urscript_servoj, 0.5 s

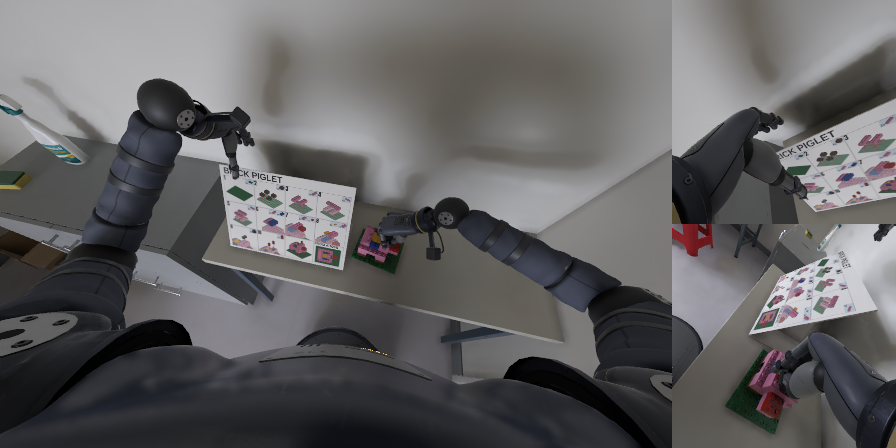R joints 37 48 -63 105 74 -51 -33, 436 -120 893, 0 2 -100, 24 97 1, 0, tips 16 49 118, 26 50 126, 5 40 121, -10 42 60, -21 40 54. L joints 35 42 -17 117 40 -98 31, 535 282 1110, 0 0 -100, -100 0 0, 96, tips 15 12 123, 21 -106 124, 4 -106 125, -13 -107 122, -28 -104 102. Torso joints 812. Base. Camera 118 6 1508, 52 5 -85, 9 -100 0
servoj([0.6449, 0.8293, -1.0940, 1.8339, 1.2933, -0.8937, -0.5817]) # right
rq_move(255) # right
set_thumb([0.016, 0.049, 0.118]) # right
set_index([0.026, 0.050, 0.126]) # right
set_middle([0.005, 0.040, 0.121]) # right
set_ring([-0.010, 0.042, 0.060]) # right
set_little([-0.021, 0.040, 0.054]) # right
servoj([0.6146, 0.7405, -0.3025, 2.0455, 0.6949, -1.7034, 0.5335]) # left
rq_move(0) # left
set_thumb([0.015, 0.012, 0.123]) # left
set_index([0.021, -0.106, 0.124]) # left
set_middle([0.004, -0.106, 0.125]) # left
set_ring([-0.013, -0.107, 0.122]) # left
set_little([-0.028, -0.104, 0.102]) # left
set_torso([0.812])
set_base([0.000, 0.000, 0.0000])

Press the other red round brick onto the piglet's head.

servoj([0.6303, 0.8263, -1.0990, 1.8189, 1.2906, -0.8770, -0.5975]) # right
set_thumb([0.011, 0.040, 0.120]) # right
set_index([0.027, 0.053, 0.127]) # right
set_middle([0.003, 0.049, 0.125]) # right
servoj([0.6159, 0.7394, -0.3039, 2.0422, 0.6941, -1.7023, 0.5323]) # left
set_base([0.000, 0.000, -0.0003])
